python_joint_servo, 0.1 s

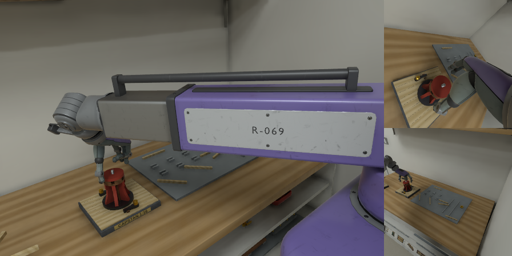R joints -31 88 131 -36 -86 90, 651 232 128, 1 2 -100, 55 -84 -2, 92, tips 15 -6 122, 23 102 119, 6 99 123, -8 31 78, -18 32 70. Torso joints 698. Base. Camera -27 439 498, 76 -54 -37, -60 -79 -7
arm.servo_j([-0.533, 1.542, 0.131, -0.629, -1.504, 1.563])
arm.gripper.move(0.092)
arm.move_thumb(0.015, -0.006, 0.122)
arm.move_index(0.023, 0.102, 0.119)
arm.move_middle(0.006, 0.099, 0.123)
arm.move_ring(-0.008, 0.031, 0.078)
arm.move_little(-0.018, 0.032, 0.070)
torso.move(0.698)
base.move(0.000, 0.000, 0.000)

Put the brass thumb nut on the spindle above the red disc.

arm.servo_j([-0.478, 1.564, 0.124, -0.621, -1.446, 1.441])
arm.gripper.move(0.074)
arm.move_thumb(0.015, 0.004, 0.122)
arm.move_index(0.023, 0.093, 0.122)
arm.move_middle(0.006, 0.089, 0.123)
arm.move_ring(-0.008, 0.031, 0.077)
arm.move_little(-0.018, 0.033, 0.071)
